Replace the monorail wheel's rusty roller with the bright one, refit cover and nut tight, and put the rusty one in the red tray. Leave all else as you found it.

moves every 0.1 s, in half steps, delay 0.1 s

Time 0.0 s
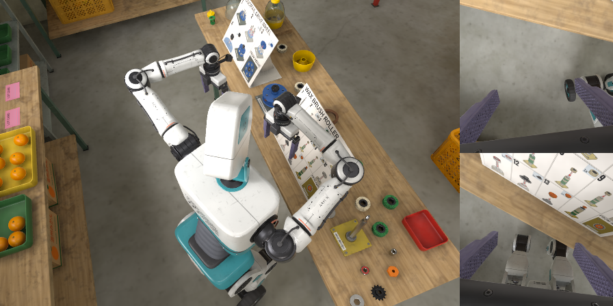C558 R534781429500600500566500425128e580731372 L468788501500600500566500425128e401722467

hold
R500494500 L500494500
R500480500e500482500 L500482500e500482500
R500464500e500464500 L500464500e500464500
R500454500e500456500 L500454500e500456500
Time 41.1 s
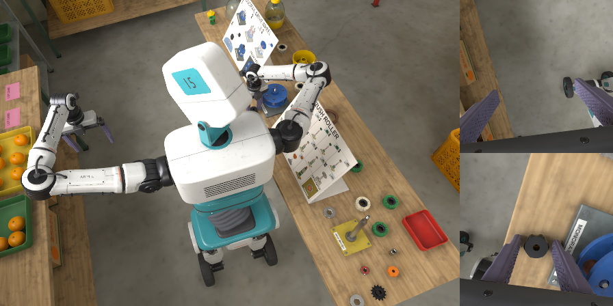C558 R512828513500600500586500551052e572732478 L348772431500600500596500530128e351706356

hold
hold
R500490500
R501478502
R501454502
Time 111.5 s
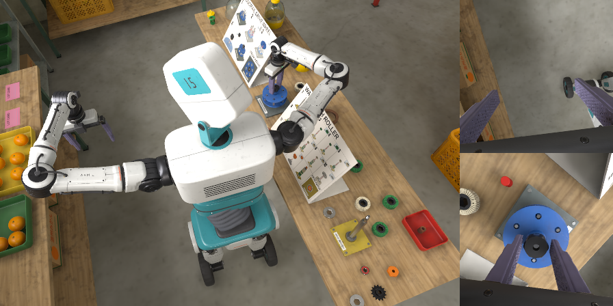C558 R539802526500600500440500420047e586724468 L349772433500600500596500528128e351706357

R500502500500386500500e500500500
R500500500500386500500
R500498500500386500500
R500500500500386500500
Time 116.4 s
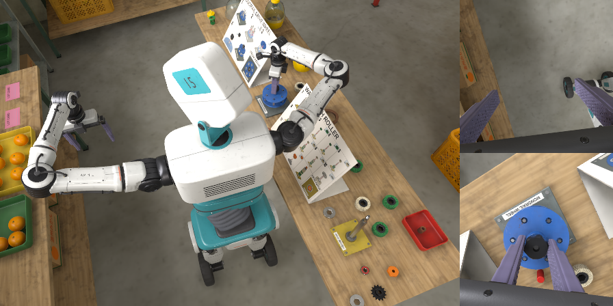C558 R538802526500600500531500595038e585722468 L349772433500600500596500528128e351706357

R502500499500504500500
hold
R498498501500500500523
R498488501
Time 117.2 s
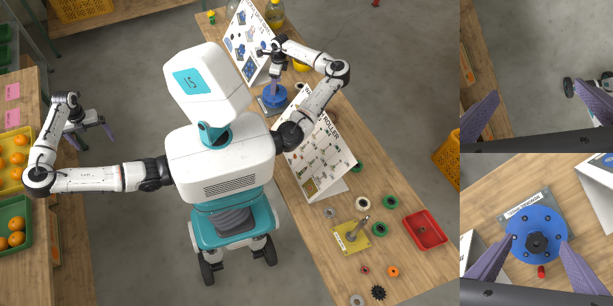C558 R539797526500600500532500595080e586720467 L349772433500600500596500528128e351706357

R500434500e496470495
R500450500e495476498
R500468500
R500486500
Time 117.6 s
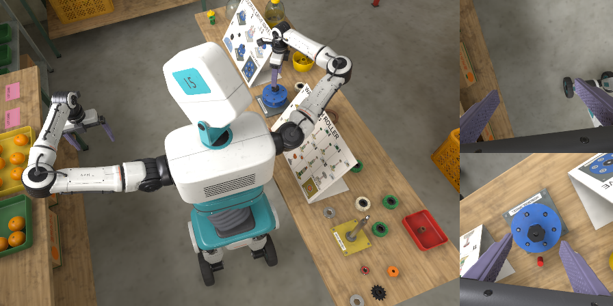C558 R539783526499600501532500595080e586715466 L349772433500600500596500528128e351706357

hold
R500500500
hold
hold
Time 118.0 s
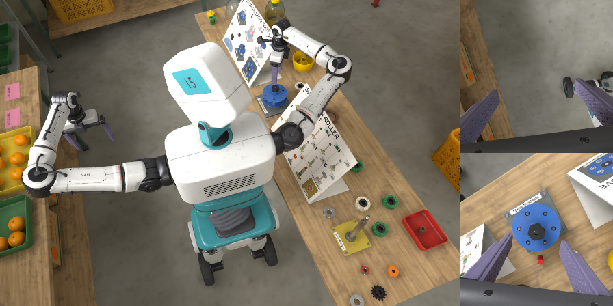C558 R539781526500600500532500595080e585715466 L349772433500600500596500528128e351706357

hold
hold
hold
hold
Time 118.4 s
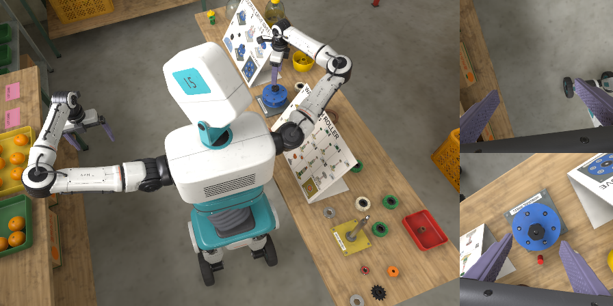C558 R539781526500600500532500595080e585715466 L349772433500600500596500528128e351706357

hold
hold
hold
hold
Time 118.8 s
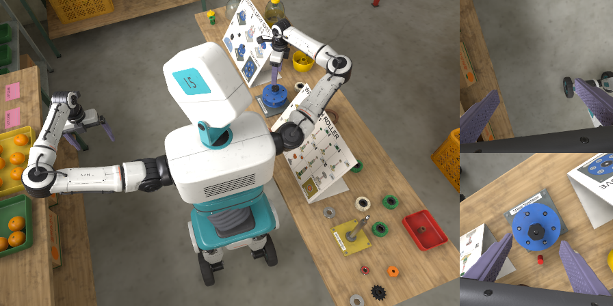C558 R539781526500600500532500595080e585715466 L349772433500600500596500528128e351706357

done
